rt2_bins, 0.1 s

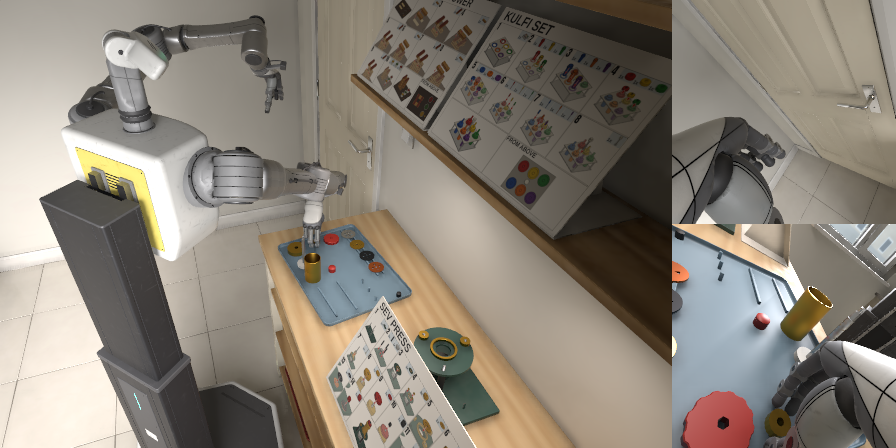R 588 -119 20, 0 0 -100, -95 -31 0, 30, tips 15 27 134, 26 74 136, 7 74 135, -11 44 71. L 662 84 488, 0 0 -100, -94 -35 0, 104, tips 9 10 133, 25 -112 135, 6 -113 135, -11 -113 131. Base. Camera -555 -843 1083, 70 39 -59, 49 -87 1

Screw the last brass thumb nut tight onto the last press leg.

0 128 128 128 128 128 128 201 128 130 128 128 126 128 128 126 128 128 128 128 128 128 128 128 128 128 0 128 128 128 128 128 128 128 128 128 128 128 128 128 128 128
